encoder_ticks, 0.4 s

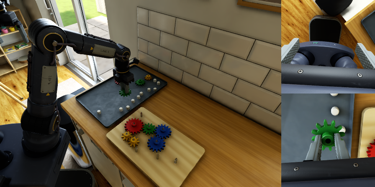R joints 2 14 -50 96 -3 60 -4, 321 -518 1019, 0 0 -100, -71 -71 0, 24. L joints -49 28 -3 59 -13 108 44, 377 -16 1287, 0 0 -100, 0 -100 0, 110. Torso joints 543. Base. Camera -381 -611 1627, 74 1 -67, -1 -100 -2
2070,2203,1482,3141,2017,2726,2008,24,1489,2363,2018,2720,1900,3273,2551,110,543,0,0,2048

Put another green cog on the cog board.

2165,2123,1439,3178,2000,2718,1867,0,1490,2363,2018,2720,1900,3273,2550,110,543,0,0,2048
